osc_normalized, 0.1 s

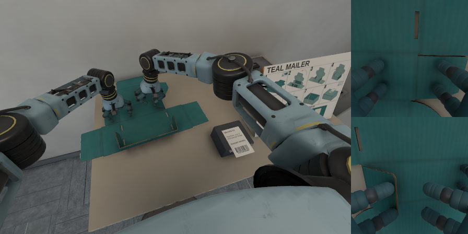R 598 -64 46, 0 18 -98, -1 98 18, 32, tips 19 -25 111, 19 23 110, -19 23 110, -19 -23 110. L 592 89 13, 0 0 -100, -2 100 0, 68, tips 19 43 127, 19 -41 126, -19 -41 126, -19 40 126. Base. Head -20 54. Camera 121 -26 566, 54 -20 -82, -34 -94 0

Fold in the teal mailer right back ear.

[-0.113, 0.044, 0.015, -0.051, -0.001, 0.000, 0.29, 0.000, -0.003, 0.006, 0.000, 0.000, 0.000, 0.000, 0.000, 0.000, 0.000, 0.000, 0.000, 0.005, 0.034, 0.046, -0.082, -0.003, 0.000, 0.26, 0.000, -0.007, 0.008, 0.000, -0.001, 0.018, 0.000, 0.000, 0.018, 0.000, 0.003, 0.020, 0.000, 0.000, 0.000, 0.000, 0.000]
